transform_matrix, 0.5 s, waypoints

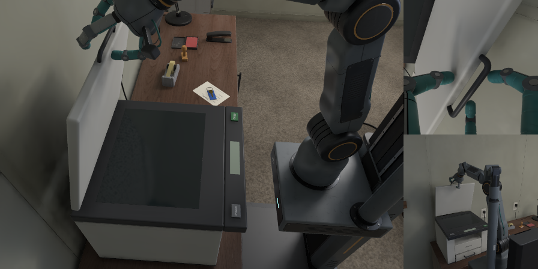R 636 89 639, 77 -1 -64, 64 0 77, 58, tips 0 -36 139, 32 18 139, -33 19 139. Camera 420 573 960, 2 -64 -76, -100 -6 2
matrix: 0.006 0.636 0.772 0.636 1.000 -0.002 -0.006 0.089 -0.003 0.772 -0.636 0.639; gripper: 0.058; thumb: 0.000 -0.036 0.139; index: 0.032 0.018 0.139; middle: -0.033 0.019 0.139

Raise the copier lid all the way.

matrix: 0.006 0.589 0.808 0.671 1.000 -0.001 -0.006 0.088 -0.003 0.808 -0.589 0.653; gripper: 0.056; thumb: 0.000 -0.033 0.138
